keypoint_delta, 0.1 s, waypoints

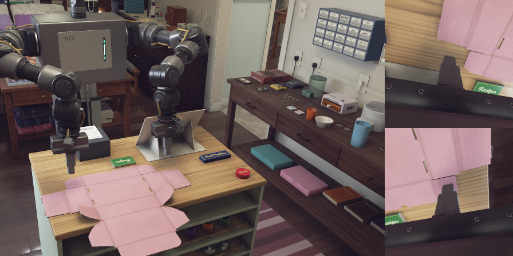R -349 700 1098, 1 100 -7, -88 -3 -47, 0. L -41 700 1264, 6 100 -5, -88 3 -47, 0. Base. Camera 771, 3 43 90, 100 -7 0

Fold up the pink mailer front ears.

R501500502499501504491500500 L499501501498500505498500505 B500500499
